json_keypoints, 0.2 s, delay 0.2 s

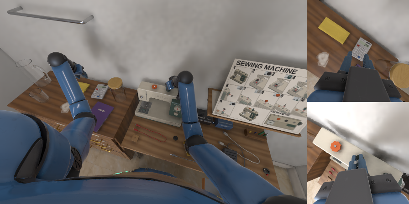R 660 27 299, 45 34 -83, 58 -82 -2, 9. L 589 598 357, 46 19 -87, 37 -93 0, 36. Base. Camera 103 15 885, 57 12 -81, 20 -98 0
{"right": {"points": [606.2, -13.5, 398.5, 651.8, 39.2, 299.8, 668.6, 15.6, 299.2]}, "left": {"points": [532.9, 575.5, 460.7, 599.1, 572.1, 356.7, 578.1, 624.2, 356.9]}, "base": [0.0, 0.0, 0.000]}

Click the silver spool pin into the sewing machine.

{"right": {"points": [606.3, -13.3, 400.2, 646.9, 46.2, 301.6, 673.6, 8.7, 300.7]}, "left": {"points": [532.1, 575.3, 461.3, 598.3, 571.9, 357.4, 577.3, 624.1, 357.5]}, "base": [-0.1, -0.1, 0.000]}
